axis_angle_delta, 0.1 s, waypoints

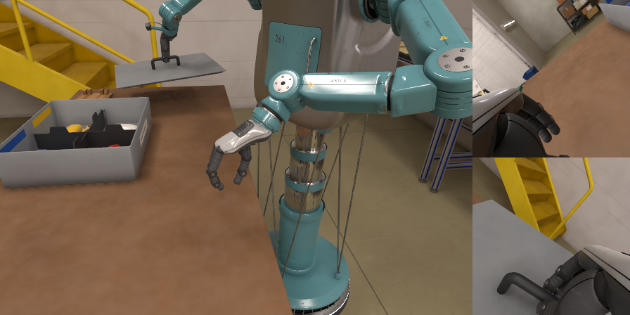R 197 -677 202, 6 -5 -100, -37 -93 2, 1, tips 15 39 123, 22 55 125, 3 55 124. L 472 190 132, 14 -2 -99, -98 14 -14, 30, tips 15 -24 124, 21 -69 125, 4 -69 125. Base. Camera 808 678 510, -52 -71 -48, -81 59 0

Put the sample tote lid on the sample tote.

right position: 0.6 0.5 0.2; gripper: 0.0; thumb: 0.6 3.1 -1.6; index: -0.3 -2.5 -1.3; middle: 0.2 -0.9 -0.4
left position: 0.0 0.1 0.0; rotation: -0.93 -0.24 0.28 0.2; gripper: 3.0; thumb: 0.0 0.0 0.0; index: 0.0 0.0 0.0; middle: 0.0 -0.1 0.0
base: 0.0 0.0 0.0
